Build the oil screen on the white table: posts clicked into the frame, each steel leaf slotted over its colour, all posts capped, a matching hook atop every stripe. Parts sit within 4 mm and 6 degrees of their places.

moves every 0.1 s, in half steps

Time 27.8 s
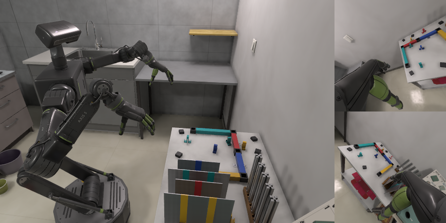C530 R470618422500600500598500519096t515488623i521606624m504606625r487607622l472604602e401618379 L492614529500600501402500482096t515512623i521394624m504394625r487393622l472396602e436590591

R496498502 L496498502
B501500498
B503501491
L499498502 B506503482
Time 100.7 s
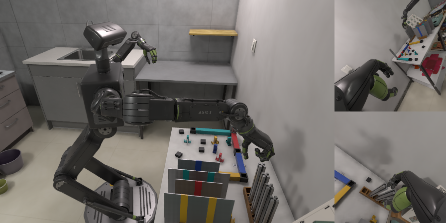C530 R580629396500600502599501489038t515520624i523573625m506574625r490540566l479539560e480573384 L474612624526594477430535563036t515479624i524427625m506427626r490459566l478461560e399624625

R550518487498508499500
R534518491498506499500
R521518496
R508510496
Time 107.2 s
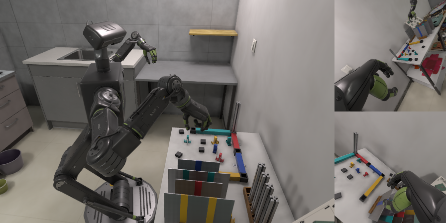C530 R527615423498599512600502505039t515520624i523574625m506574625r490540566l479539560e457603367 L474611624526594477430535563036t515479624i524427625m506427626r490459566l478461560e398623625

R506494525496494499500e534504508
R506490522494494498500e531498509 Le502500501
R504490521493494500500e528492509 Le502500501
R504488518491494498500e526490512
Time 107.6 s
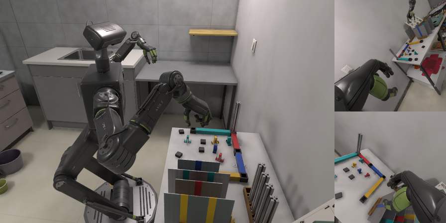C530 R528613427498600507600501509039t515520624i523574625m506574625r490540566l479539560e463603369 L474612624526594477430535563036t515479624i524427625m506427626r490459566l478461560e398623625

R504488515491494498500e524490511
R503490512493494500500e518488509
R503490510494496498500e515492506
R501492508494498498500e512490507
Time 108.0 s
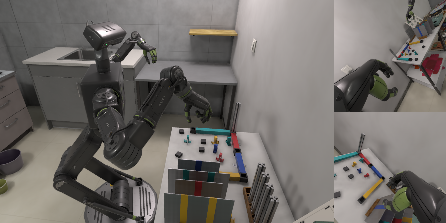C530 R529611430499600501599501513039t515520624i523574625m506574625r490540566l479539560e468601371 L474612624526594477430535563036t515479624i524427625m506427626r490459566l478461560e398623625

R501494506496498499500
R502494504
R502496501498500499500
hold
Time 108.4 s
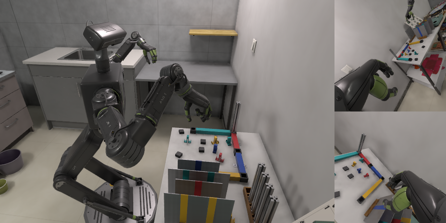C530 R529610431500600499599500513039t515520624i523574625m506574625r490540566l479539560e470600371 L474611624526594477430535563036t515479624i524427625m506427626r490459566l478461560e398623626

R498500499500500500500
hold
hold
R514502488500502500500
R531504479500504500500
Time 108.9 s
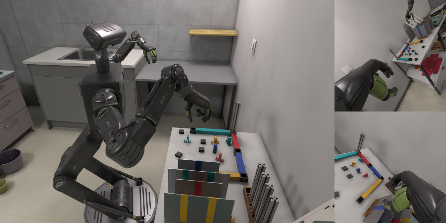C530 R531611429500600499599500512039t515520624i523574625m506574625r490540566l479539560e469600371 L474611624526594477430535563036t515479624i524427625m506427626r490459566l478461560e398623626

R550512467500506500500
R566520460500508500500
R579528449500510500500
R584530446501512498500
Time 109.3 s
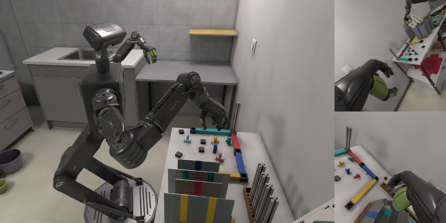C530 R545615420499600500600501506039t515520624i523574625m506574625r490540566l479539560e472601372 L474611624526594477430535563036t515479624i524427625m506427626r490459566l478461560e398623625

R585532444501512498500
R585532444500512497500
R585530444500512497500
R585530444501512498500e535504519
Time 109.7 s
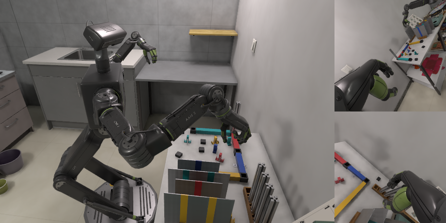C530 R564622409499600501600501497039t515520624i523574625m506574625r490540566l479539560e477604375 L474611624526594477430535563036t515479624i524427625m506427626r490459566l478461560e398623625

R585530447500512500500e539504525
R584530446498512499500e545502529
R577532451500510497500
R568530456500510497500
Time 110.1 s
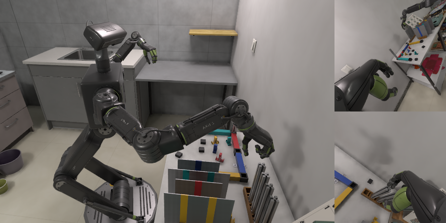C530 R581629398499600502599501489039t515520624i523574625m506574625r490540566l479539560e486604381 L474612624525594477430535563036t515479624i524427625m506427626r490459566l478461560e398623625

R549528469500508497500
R530524480
R513512490500502497500
R502502497
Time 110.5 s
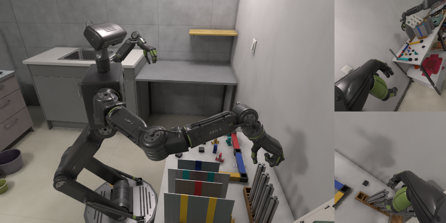C530 R587633394500600502599500486039t515520624i523574625m506574625r490540566l479539560e491606385 L474612624525594477430535563036t515479624i524427625m506427626r490459566l478461560e398623625

hold
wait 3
R497498500
R497496500
hold
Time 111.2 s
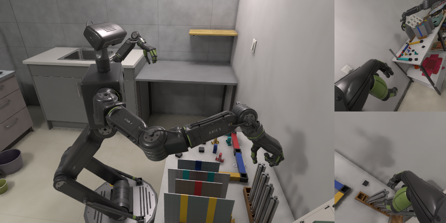C530 R587633394501600501599500486039t515520624i523574625m506574625r490540566l479539560e491606385 L474612624525594477430535563036t515479624i524427625m506427626r490459566l478461560e398623625

hold
hold
R498518503499500502500t500504500i500496500m500496500
R498536506
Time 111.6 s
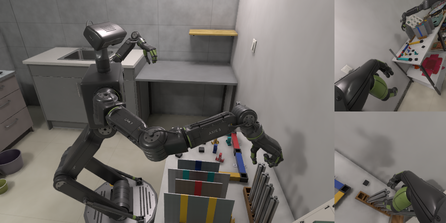C530 R587636395500600501599500486036t515521624i523572625m506572625r490540566l479539560e491606385 L474611624526594477430535563036t515479624i524427625m506427626r490459566l478461560e398623625

R498538503t500504500i500496500m500496500
R497526500t500504500i500496500m500496500
R498512499i500496500m500496500
Rt500503500i500496500m500496500
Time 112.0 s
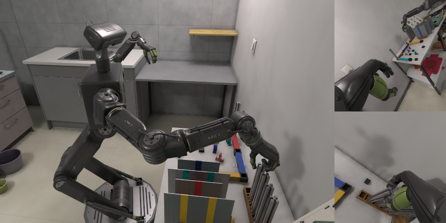C530 R587641395500600501599500486026t515526624i523567625m506567625r490540566l479539560e490609385 L474611624525594477430535563036t515479624i524427625m506427626r490459566l478461560e398623625

Rt500503500i500496500m500496500
Rt500503500i500496500m500496500
Rt500503500i500496500m500496500
Rt500503500i500496500m500496500
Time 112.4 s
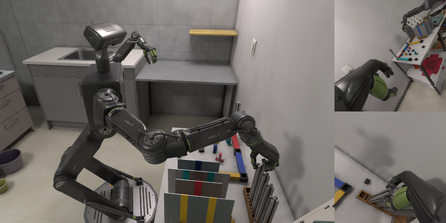C530 R587641395500600501599500486021t515528624i523563625m506563625r490540566l479539560e490609385 L474612624525594477430535563036t515479624i524427625m506427626r490459566l478461560e398623625

Rt500501500i501500500m499500500
Rt500507498i500498499m500498499r500500499l500500499
Rt501514496i499495498m500495498r500500497l501500497
Rt501517495i498492497m500493497
R497490500m500492497r500500497
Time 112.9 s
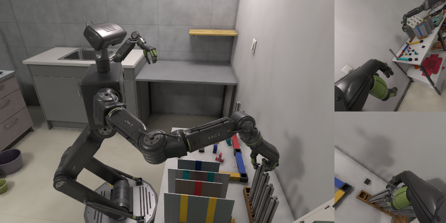C530 R587641395500600501599500486018t515530624i523563625m506563625r490540564l479539558e490609385 L474612624525594477430535563036t515479624i524427625m506427626r490459566l478461560e398623625

R497478500i499491498r500500497l501500497
R499462502r500500497
R500454507501500498500r500500497
R499452522502500497500r500500497l500500498
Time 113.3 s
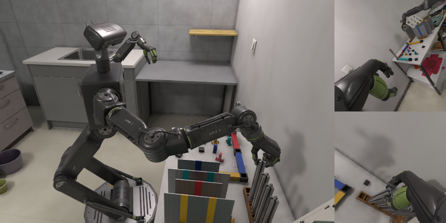C530 R587635396500600501599500486018t515530624i524562626m507562625r490540561l480539555e491607385 L474611624525594477430534563036t515479624i524427625m506427626r490459566l478461560e398623625

R497458538504500495500
R497468563506500492500i499492497r500501497l500500498
R499482584509498492500e506496505
R499492600512498491500
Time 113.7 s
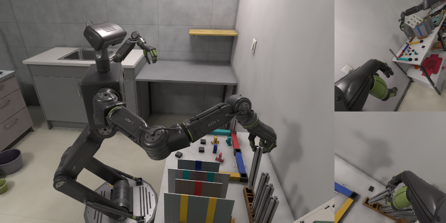C530 R587629409505600505599496486018t515530624i524562625m507562625r491540558l479539553e492605386 L474612624525594477430534563036t515479624i524427625m506427626r490459566l478461560e398623626

R497494606513500490500t502516495r499501499l500501499
R497496610511500488500
R498498609511500488500
R498500609511500488500r500501499l500501499
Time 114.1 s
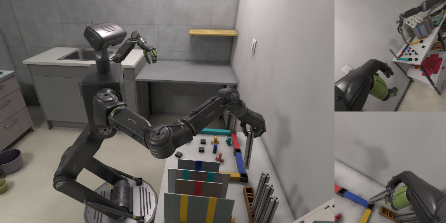C530 R587628432513598513598489486017t515530624i524562625m507562625r490541557l479540552e495608390 L474612624525594477430535563036t515479624i524427625m506427626r490459566l478461560e398623626

R496500608510500490500e524504528
R496502605512498491500e524506531
R496502598512498491500
R497506583510500490500
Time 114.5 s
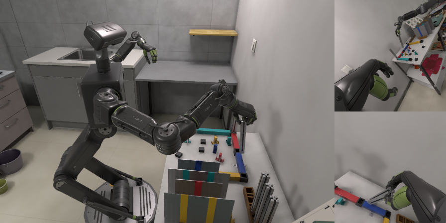C530 R587629455519596521598484485017t515530624i524562625m507562625r490542556l478541551e501610397 L474611624525594477430535563036t515479624i524427625m506427626r490459566l478461560e398623625

R498510566509500492500
R497510543
R496508522502500497500
R498504506
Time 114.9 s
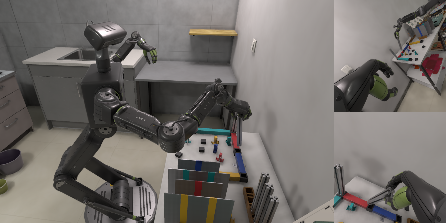C530 R587631466523594525597480484017t515530624i524562625m507562625r490542556l478541551e504612402 L474612624525594477430535563036t515479624i524427625m506427626r490459566l478461560e398623625

R497500500
hold
hold
hold
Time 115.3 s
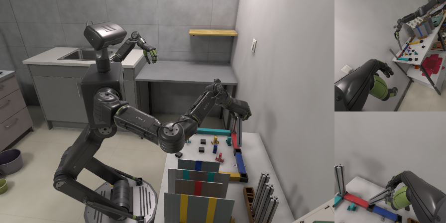C530 R587632467524594525597480484017t515530624i524562625m507562625r490542556l478541551e504613402 L474612624525594477430535563036t515479624i524427625m506427626r490459566l478461560e398623625

hold
R498496496
hold
hold
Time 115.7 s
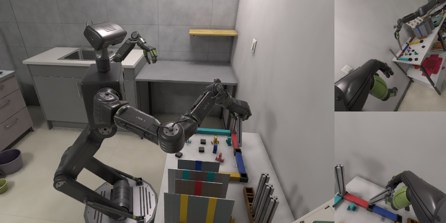C530 R587632466524594525597480484017t515530624i524562625m507562625r490542556l478541551e504613402 L474612624525594477430535563036t515479624i524427625m506427626r490459566l478461560e398623625

R498498496
hold
hold
R498506493
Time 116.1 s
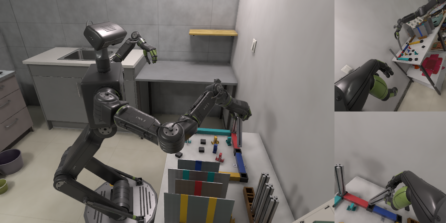C530 R587632466524594525597480484017t515530624i524562625m507562625r490542556l478541551e504613402 L474612624525594477430535563036t515479624i524427625m506427626r490459566l478461560e398623625

R497516490
R498520489500498500500
R500518487t503515496i498491497m499492497r500501499l500501500
R491512486
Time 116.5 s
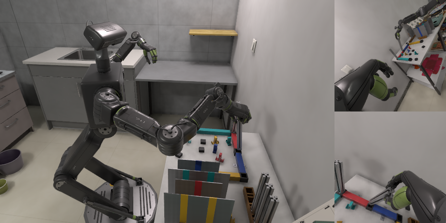C530 R587636465523594525597480485017t516530624i524562625m507562625r490542556l478541551e503615400 L474612624525594477430535563036t515479624i524427625m506427626r490459566l478461560e398623625

R482504484
R479498484
R484498485
R498498499495502506500
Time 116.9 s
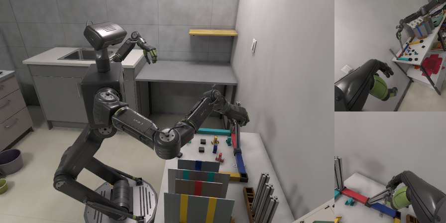C530 R584637462523594524597480485017t517529624i523562625m506561625r490543556l478542551e500615397 L474612624526594477430535563036t515479624i524427625m506427626r490459566l478461560e398623625

R515496514489502512500
R523494523486500515500t500516495m500494497
R527496523484500515500e536470555
R537498531480500520500
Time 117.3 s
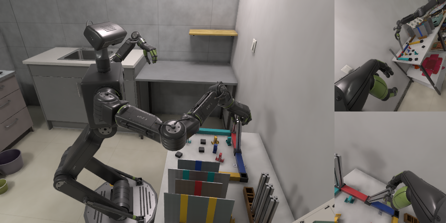C530 R588637465514598515598488486017t516529624i523562625m507561625r490543556l478542551e507611406 L474612624525594477430535563036t515479624i524427625m506427626r490459566l478461560e398623625

R542502537477500523500
R528502529484500515500
hold
hold
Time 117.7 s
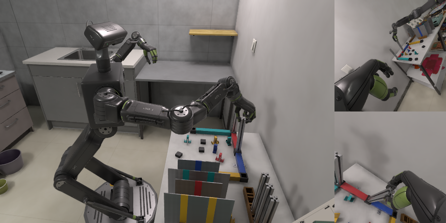C530 R594638471502600504599498487017t516530624i523562625m507562625r490543556l478542551e513606421 L475612625525594477430535563036t515479624i524427625m506427626r490459566l478461560e398623625

hold
R498498496500500500500
hold
R504502505498498503500t502520493i499490496m499491496
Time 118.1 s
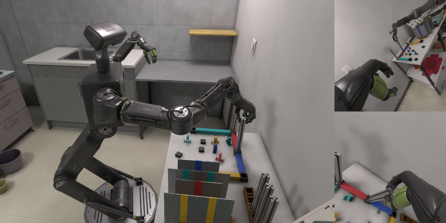C530 R594638471503600504599498487017t516530624i523562625m507562625r490543556l478542551e513607421 L474612624526594477430535563036t515479624i524427625m506427626r490459566l478461560e398623625

R514510511494496508500t502521493i499489496
R516518512493496510500t502522493m499490496
R508524506i498488497
R501526498
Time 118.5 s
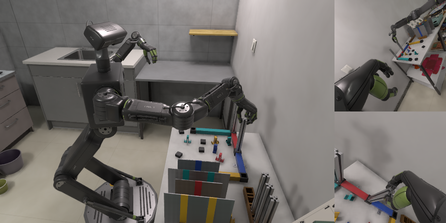C530 R597641473498600500599502489017t516530624i524562625m506561625r490543556l478542551e515606427 L474612624525594477430535563036t515479624i524427625m506427626r490459566l478461560e398623625

R496536495
R495540494500500503500
R498540493
hold
